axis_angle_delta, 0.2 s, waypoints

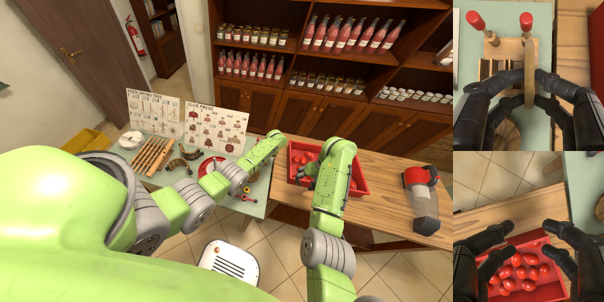R 516 -200 211, 1 0 -100, 17 99 0, 34, tips 18 -25 147, 18 25 147, -18 25 147, -18 -25 147. L 705 -1 110, 42 4 -91, 9 -100 0, 7, tips 19 12 146, 18 -11 146, -18 -11 146, -18 13 145. Base. Head 22 54. Camera 103 27 861, 55 23 -81, 38 -93 0

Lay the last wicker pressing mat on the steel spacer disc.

right position: 0.0 0.0 0.0; gripper: 3.4; thumb: 0.0 0.0 0.0; index: 0.0 0.0 0.0; middle: 0.0 0.0 0.0; ring: 0.0 0.0 0.0
left position: -0.1 0.1 3.2; rotation: 0.83 -0.55 -0.01 0.4; gripper: 0.0; thumb: 0.0 -1.4 -0.6; index: 0.0 2.2 -1.1; middle: 0.0 2.2 -1.2; ring: 0.0 -2.1 -1.1
